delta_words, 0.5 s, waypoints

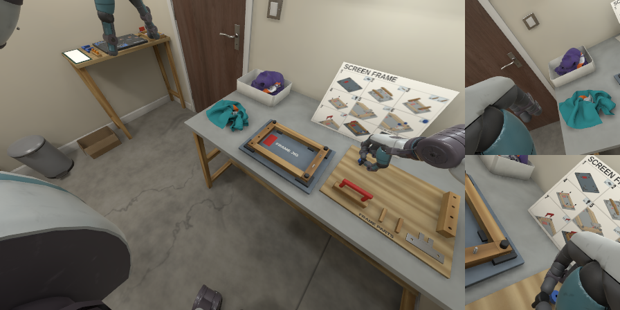R 505 506 367, 0 100 0, 16 0 99, 4, tips 24 40 133, 27 73 135, 9 55 79. L -270 155 527, 0 100 0, -46 0 -89, 119, tips 21 13 152, 30 -130 154, 6 -130 154. Base. Camera 600, 0 78 62, 100 0 0

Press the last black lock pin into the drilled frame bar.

R left 183 away 69 ccw 3 close 4t501506498i501495498m500500500 L right 0 tipaway 0 B500500500
